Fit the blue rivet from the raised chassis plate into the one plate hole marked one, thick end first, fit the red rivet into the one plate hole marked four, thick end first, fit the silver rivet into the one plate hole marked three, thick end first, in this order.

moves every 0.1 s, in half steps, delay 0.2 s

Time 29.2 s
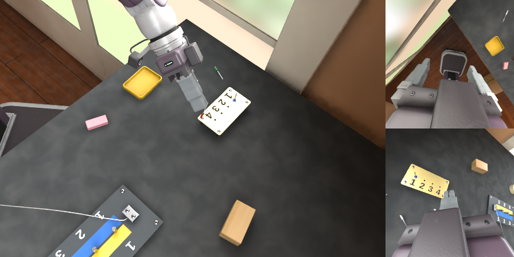C561 R514633340551569448468459414001e433547359 L470606419499600500496500400094e421499428

R515504505529528472500
R511508503522522476500
R507514502515516483500
R504514502510510490500
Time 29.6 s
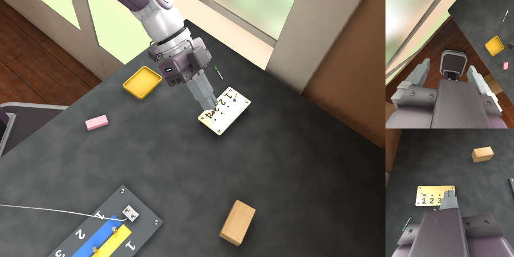C561 R518634341555567451440491420001e433552358 L470606419499600500496500400094e421499428

R501508501
R500502500501500499500
hold
hold
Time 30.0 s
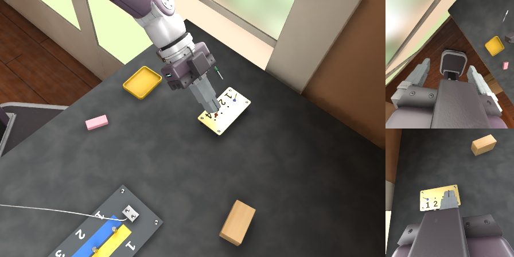C561 R519637341556567451435500424001e433555358 L470606419499600500496500400094e421499428

hold
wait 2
R497502500
R497506500
R497504500
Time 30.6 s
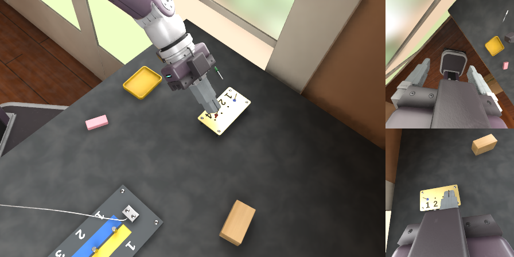C561 R519637341556567451435500424001e433555358 L470606419499600500496500400094e421499428

R499502501
R499502501
R499502499
hold
